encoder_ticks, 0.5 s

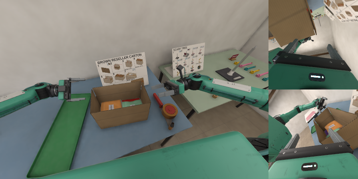R joints 45 77 -63 120 -18 47 115, 437 -198 302, 0 99 -14, 85 -7 -51, 108. L joints 74 61 -96 92 -5 56 41, 578 208 251, 0 -99 -14, 86 -7 50, 108. Torso joints 669. Base. Head -11 49. Camera 131 -15 698, 65 -13 -75, -20 -98 0
2565,2926,1329,3419,1841,2582,3356,108,2893,2740,951,3098,1991,2682,2514,108,669,0,0,2048,1917,2602

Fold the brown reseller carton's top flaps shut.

2512,2871,1300,3379,1818,2561,3285,108,2881,2718,955,3107,1990,2650,2509,108,669,0,0,2048,1918,2601
